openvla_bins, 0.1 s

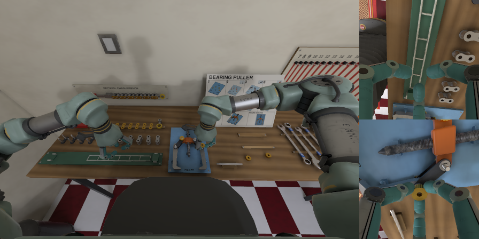R 110 125 586, 1 68 73, 64 -56 52, 19, tips 0 -17 145, 15 8 147, -15 10 146. L -262 130 518, 0 69 73, -62 -57 54, 24, tips 0 20 133, 17 -10 133, -17 -10 133. Base. Head 0 46. Camera 566, 0 -69 -73

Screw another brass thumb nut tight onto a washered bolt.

127 129 129 128 158 159 6 128 127 129 128 128 128 127 128 129 128 128 128 128 128 128 43 128 128 128 128 128 128 128 128 128 128 128 128 128 128
